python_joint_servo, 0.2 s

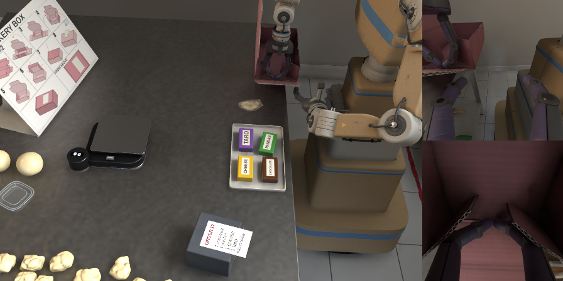R joints 87 -14 -114 67 -58 5 -4, 368 38 16, 1 15 -99, -100 3 -1, 1, tips 0 -9 143, 0 9 144. L joints 11 47 -45 95 -46 28 102, 249 116 22, 0 -96 -27, -100 -1 0, 91, tips 0 57 150, 0 -50 152. Torso joints 494. Base. Camera 538 1418 1114, 3 -69 -72, -100 -5 2
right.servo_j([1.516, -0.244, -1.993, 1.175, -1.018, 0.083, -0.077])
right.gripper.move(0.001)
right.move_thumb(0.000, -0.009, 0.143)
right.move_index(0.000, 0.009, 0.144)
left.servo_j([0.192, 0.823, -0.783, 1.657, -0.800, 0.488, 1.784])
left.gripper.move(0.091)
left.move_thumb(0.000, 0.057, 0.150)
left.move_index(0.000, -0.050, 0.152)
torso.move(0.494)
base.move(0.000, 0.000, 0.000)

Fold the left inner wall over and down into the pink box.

right.servo_j([1.499, -0.244, -2.001, 1.163, -1.003, 0.084, -0.086])
right.gripper.move(0.010)
right.move_thumb(0.000, -0.014, 0.146)
right.move_index(0.000, 0.012, 0.147)
left.servo_j([0.199, 0.827, -0.790, 1.624, -0.808, 0.515, 1.763])
left.gripper.move(0.037)
left.move_thumb(0.000, 0.035, 0.149)
left.move_index(0.000, -0.016, 0.148)
